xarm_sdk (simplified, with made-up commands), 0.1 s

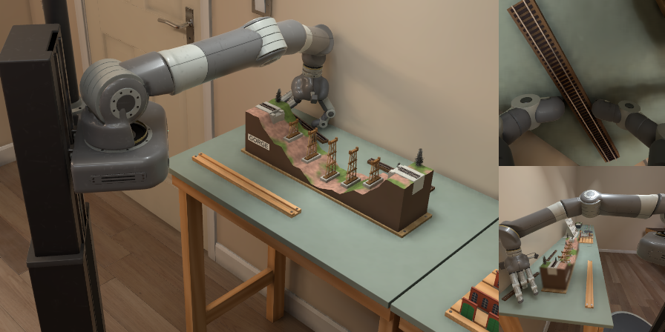R 587 502 8, -7 1 -100, -99 12 7, 28, tips 0 -30 158, 30 125 156, 0 21 160, -30 125 157. Base. Camera 170 -1390 1048, 11 84 -52, 99 -12 1
arm.set_servo_cartesian([586.8, 501.9, 7.6, 176.2, 0.1, -97.1])
arm.set_gripper_position(156)
arm.move_thumb(0.0, -30.3, 157.8)
arm.move_index(30.3, 125.0, 156.5)
arm.move_middle(0.0, 20.9, 160.1)
arm.move_ring(-30.3, 124.7, 156.7)
base.move(0.0, 0.0, 0.0)

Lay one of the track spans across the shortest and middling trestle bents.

arm.set_gripper_position(134)
arm.move_thumb(0.0, -30.9, 157.5)
arm.move_index(30.3, 125.1, 156.4)
arm.move_middle(0.0, 15.9, 160.0)
arm.move_ring(-30.3, 125.4, 156.8)
